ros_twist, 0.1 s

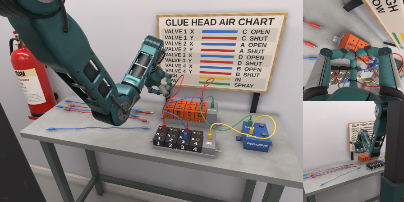R 558 -74 131, 41 -34 -84, 2 -92 38, 7, tips 0 -5 132, 14 8 137, -12 7 137. Base. Camera -189 -326 534, 80 35 -48, 37 -93 -5

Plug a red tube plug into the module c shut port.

twist: {linear: {x: 0.093, y: -0.225, z: -0.028}, angular: {x: -0.56, y: 0.39, z: -0.05}}
gripper: {position: 0.000}
thumb: {thumb_x: 0.000, thumb_y: 0.000, thumb_z: 0.000}
index: {index_x: 0.000, index_y: 0.000, index_z: 0.000}
middle: {middle_x: 0.000, middle_y: 0.000, middle_z: 0.000}
cmd_vel: {linear: {x: 0.000, y: 0.000}, angular: {z: 0.00}}
